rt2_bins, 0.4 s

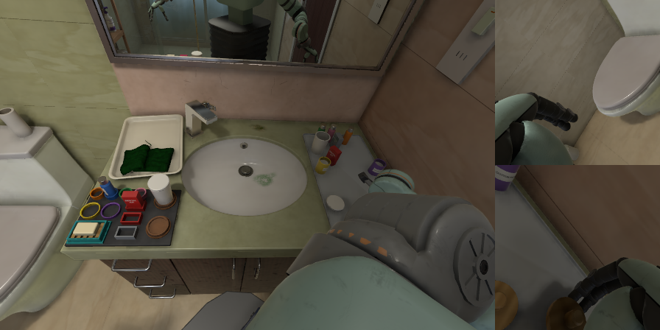R -11 -593 43, 0 0 -100, -60 -80 0, 38, tips 13 12 104, 18 63 105, 3 63 105. L 398 328 138, 0 0 -100, -87 -50 0, 81, tips 13 10 103, 18 -89 104, 3 -90 105. Base. Head -46 45. Camera 94 -59 601, 42 -51 -75, -72 -69 7

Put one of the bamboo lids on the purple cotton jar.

0 151 78 142 128 128 178 180 128 128 128 128 128 128 128 128 128 128 128 128 128 128 128 0 128 128 128 128 128 128 128 128 128 128 128 128 128 128
